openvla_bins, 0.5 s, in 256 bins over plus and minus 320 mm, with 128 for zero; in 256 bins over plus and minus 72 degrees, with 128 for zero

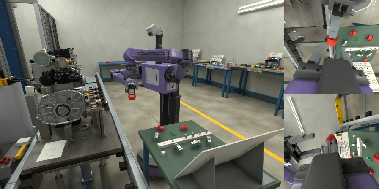R -71 7 1025, 9 45 -89, 1 89 45, 3. L -67 -41 974, 2 95 31, 100 -5 8, 57. Base. Camera 587, -2 -95 -30

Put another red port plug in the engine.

128 128 128 128 128 128 0 128 128 128 128 128 128 155 114 127 144
